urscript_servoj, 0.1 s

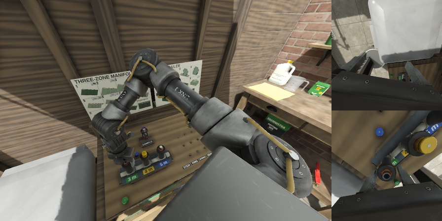R joints 106 4 -128 111 -51 3 -119, 443 -78 130, 0 0 -100, -74 -67 0, 57. L joints 140 46 -132 121 -72 27 -151, 440 355 346, 0 0 -100, 80 -60 0, 110. Torso joints 818. Base. Camera 114 -55 694, 58 -51 -64, -66 -75 0
servoj([1.8537, 0.0725, -2.2271, 1.9404, -0.8850, 0.0490, -2.0812]) # right
rq_move(122) # right
servoj([2.4500, 0.8097, -2.2972, 2.1049, -1.2517, 0.4697, -2.6309]) # left
rq_move(0) # left
set_torso([0.818])
set_base([0.000, 0.000, 0.0000])

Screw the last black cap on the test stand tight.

servoj([1.8734, 0.0557, -2.2610, 1.9422, -0.8436, 0.0567, -2.5347]) # right
servoj([2.4496, 0.8112, -2.2978, 2.1057, -1.2514, 0.4685, -2.6314]) # left
set_base([0.000, 0.000, -0.0001])
